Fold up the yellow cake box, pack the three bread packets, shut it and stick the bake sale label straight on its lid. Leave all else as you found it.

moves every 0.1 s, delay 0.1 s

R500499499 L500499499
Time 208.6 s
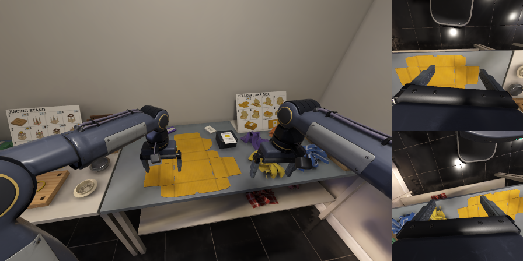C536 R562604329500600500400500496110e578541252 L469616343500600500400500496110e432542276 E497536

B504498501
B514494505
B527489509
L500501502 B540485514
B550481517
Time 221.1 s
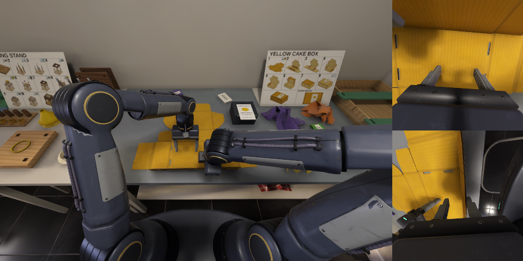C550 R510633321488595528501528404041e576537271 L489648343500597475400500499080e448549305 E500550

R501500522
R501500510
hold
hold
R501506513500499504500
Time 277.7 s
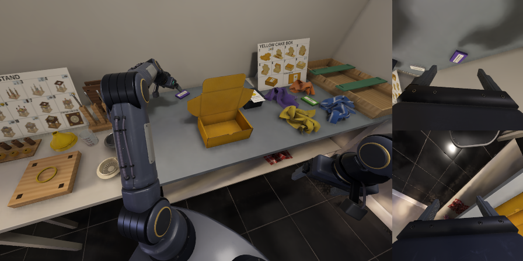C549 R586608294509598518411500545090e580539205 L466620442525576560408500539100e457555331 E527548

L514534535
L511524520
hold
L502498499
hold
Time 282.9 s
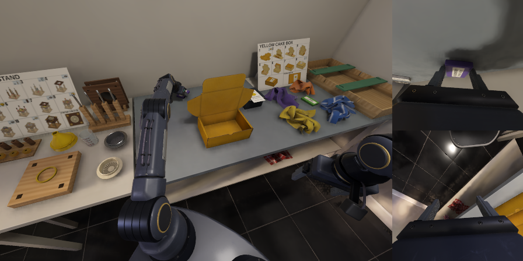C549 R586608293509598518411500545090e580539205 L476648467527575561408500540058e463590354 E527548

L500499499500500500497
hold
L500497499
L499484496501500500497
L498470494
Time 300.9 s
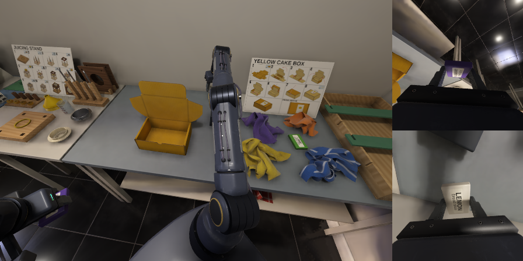C549 R525623445492596525405500470057e523575353 L405609277474591534420500440057e430543181 E463548

R508464469499498500500
R510472459499497500500
R511478451500496500500
R512482448500496500500e508454449
R513485446500497500500e513461449
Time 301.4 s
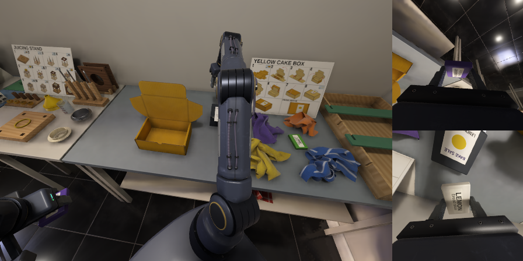C549 R530607426491596525406500466057e525554336 L405609277474591534420500440057e430543181 E463548

R513485446499497500500
R512485446499496500500
R512485446499496500500
R509487449499497500500
R505488450499497500500
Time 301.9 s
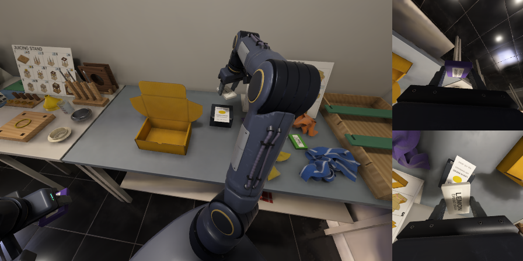C548 R536600398489596524409500460057e538538309 L405609278475591534420500440057e430543181 E463548

R496492452500496500500
R486496455500496500500
R474501459499496500500
R465504462499496499500
R460507464499496499500
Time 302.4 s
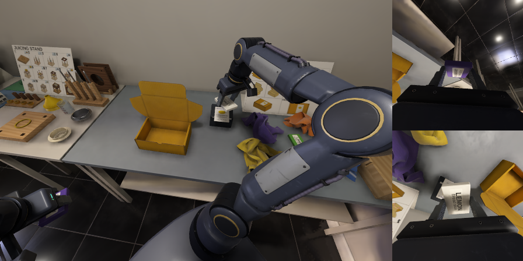C548 R529598375487596523412500453057e560540289 L405609278475591534420500440057e430543181 E463548

R458508465500496500500
R458508466500496501500
R458508466499496501500
R457509465499496500500
R456510465500496500500
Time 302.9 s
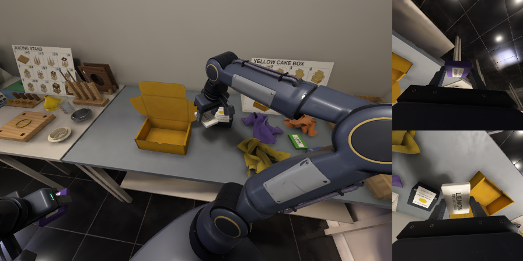C548 R507603357486597522415500447057e566542285 L405609278474591534420500440057e430543181 E463548

R456510465500495500500
R457509465499495501500
R457509465499496501500
R461508467500496500500
R474505478500497500500
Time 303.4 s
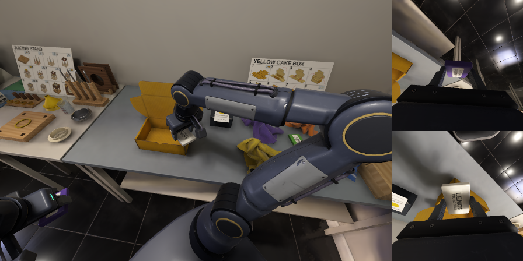C548 R484608339485597521419500441057e562541290 L405609278474591534420500440057e430543181 E463548

hold
hold
R501499500
hold
B501502495
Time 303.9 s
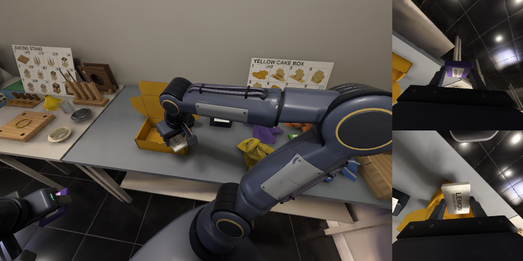C548 R480609336485597521420500439057e560540292 L405609278474591534420500440057e430543181 E463548

B504506485
B507512472
B509516461
B511520452
B514523442
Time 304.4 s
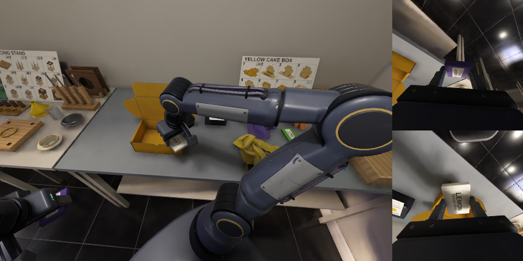C548 R480609336485597521420500439057e560540293 L405609278474591534420500440057e432543181 E463548

B517527434
B518529429
B519531423
B520532419
B520532419
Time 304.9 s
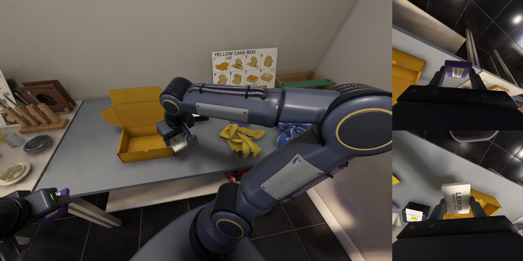C548 R480609336484597521420500439057e560540294 L405609278474591534420500440057e434543180 E463548

B520532420
B520532422
B519531424
B518529429
B515525438
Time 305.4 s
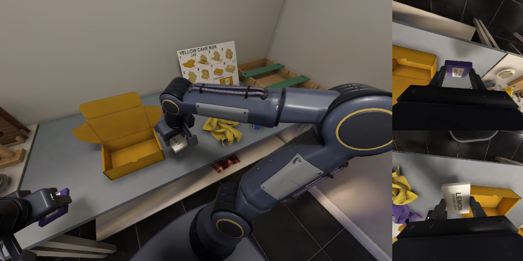C548 R480609336485597521420500439057e560540294 L405609278475591534420500440057e433543180 E463548

B514522445
B511518455
B508514465
B505510477
B503505488
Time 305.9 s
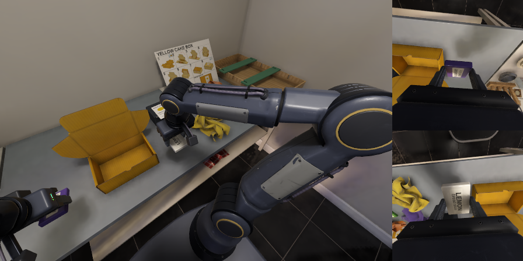C548 R480609336485597521420500439057e560540292 L405609278475591534420500440057e431543181 E463548

hold
hold
hold
hold
hold
E512501
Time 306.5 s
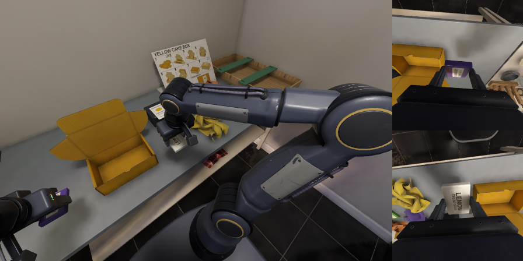C548 R480609336485597521420500439057e560540292 L405609278475591534420500440057e430543181 E463548

E538502
E572504
E602505
E614506
E608506
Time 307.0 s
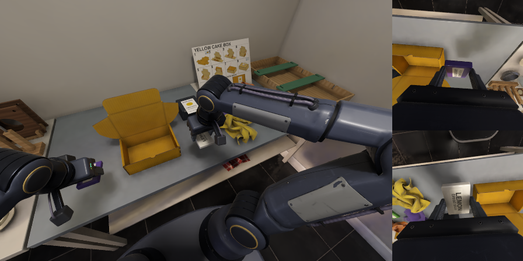C549 R512609337491597524406500465057e575539272 L423609303485591540406500466057e418542204 E480549

E582505
hold
hold
hold
hold
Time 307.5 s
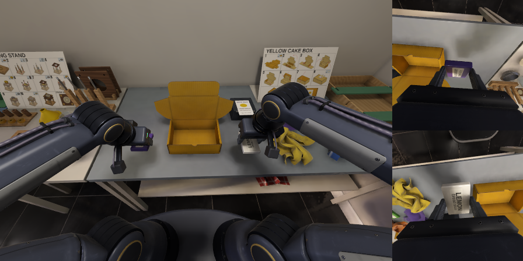C551 R547608327500597526400500499057e584539244 L452608325500591542400500499057e414542234 E500550

hold
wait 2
R482504510
R464509522
R456512528
R456512528
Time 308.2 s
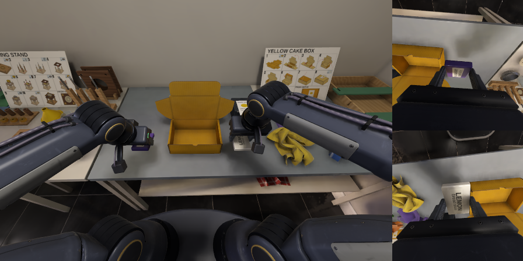C551 R538611333500597525400500500057e581537251 L452608326500591542400500500057e414542234 E500550

R455511527
R456511526
R457511526
R457512527
R459515525
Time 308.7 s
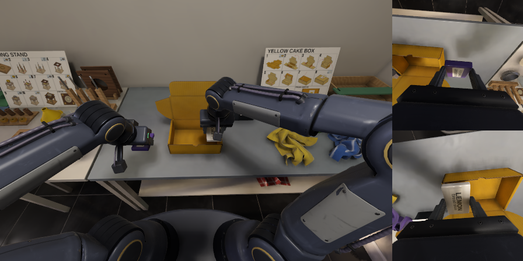C551 R515617347500597525400501500057e565535274 L452608326500591542400500500057e414542234 E500550

R465520522
R475529517
R483538513
R490545509
R494548506
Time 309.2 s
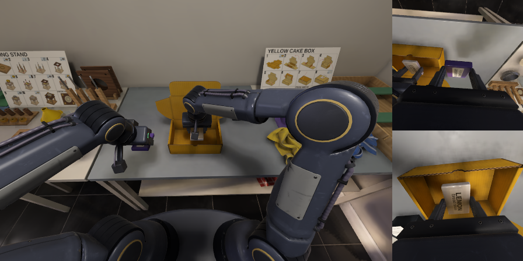C551 R500632357500597525400500500057e550540291 L452608326500591542400500500057e414542234 E500550

R497538503
R500525500501500501523
R501513499
hold
hold
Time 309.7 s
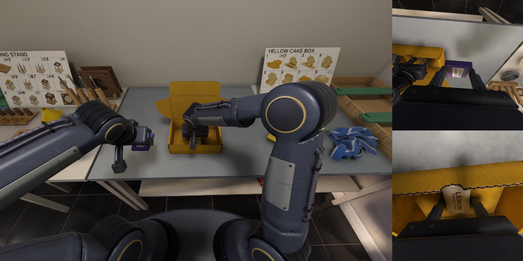C551 R499648358500597526400500500080e544545298 L452608326500591542400500500057e414542234 E500550

hold
hold
R501496498
R501479495
R500461492
R500452490
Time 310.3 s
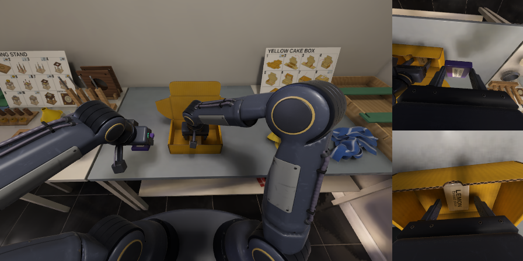C551 R499642357500597526400500500080e545543296 L452608326500591542400500500057e414542234 E500550

R503453490 L504500501
R518460492 L519505512501504500500
R535470495499500500515 L536509524502508500500
R549484498 L546512529503510500500
R555493499 L547512530503510499500
